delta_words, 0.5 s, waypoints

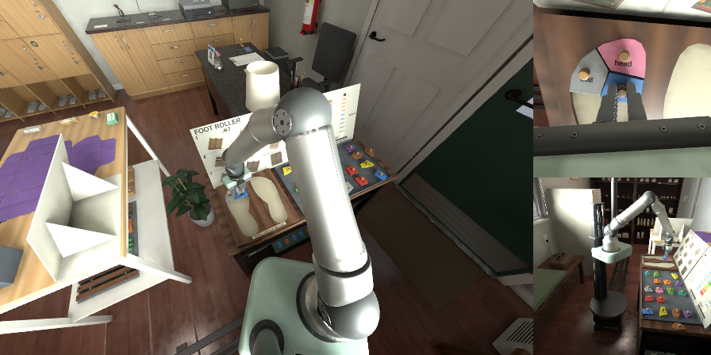R -121 690 426, -1 100 1, 82 0 57, 11. Base. Head 10 54. Camera 734, 0 81 59, 100 0 0

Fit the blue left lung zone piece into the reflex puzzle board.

R down 3 away 2 tipaway 0 open 14 B500500500
